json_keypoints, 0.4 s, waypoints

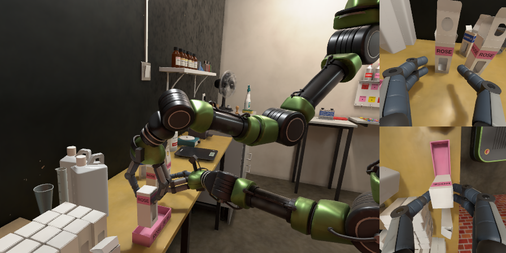R 601 207 125, 0 0 -100, -100 1 0, 34, tips 0 -26 145, 12 25 146, -12 25 146. L 635 -5 59, 97 -1 -26, -1 -100 0, 57, tips 0 38 145, 12 -37 147, -12 -36 147. Base. Camera 347 675 422, 30 -93 -21, -95 -31 5
{"right": {"points": [601.5, 207.2, 245.3, 628.4, 207.0, 125.2, 574.1, 207.4, 125.3], "thumb": [0.0, -26.5, 145.4], "index": [11.5, 24.9, 146.4], "middle": [-11.5, 25.0, 146.4]}, "left": {"points": [518.6, -3.8, 90.1, 634.2, -43.3, 59.2, 634.9, 33.7, 59.4], "thumb": [0.0, 37.5, 145.3], "index": [11.5, -36.7, 146.6], "middle": [-11.5, -36.3, 146.6]}, "base": [0.0, 0.0, 0.000]}

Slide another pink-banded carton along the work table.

{"right": {"points": [594.7, 219.0, 223.4, 619.2, 217.7, 104.3, 579.7, 217.7, 102.7], "thumb": [0.0, -20.8, 144.3], "index": [11.5, 20.7, 145.3], "middle": [-11.5, 20.7, 145.3]}, "left": {"points": [544.3, -10.0, 88.1, 661.1, -40.6, 57.1, 659.3, 26.5, 57.3], "thumb": [0.0, 32.5, 145.3], "index": [11.5, -31.7, 146.6], "middle": [-11.5, -31.3, 146.6]}, "base": [0.0, 0.1, 0.000]}
